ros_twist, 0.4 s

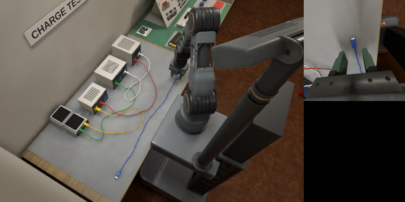R 251 -271 46, 1 0 -100, -100 0 -1, 40. Base. Camera 41 520 1050, 22 -48 -85, -88 -47 4

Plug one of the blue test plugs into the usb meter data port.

twist: {linear: {x: -0.002, y: 0.001, z: -0.038}, angular: {x: 0.00, y: 0.00, z: 0.00}}
gripper: {position: 0.022}
cmd_vel: {linear: {x: 0.000, y: 0.000}, angular: {z: 0.000}}
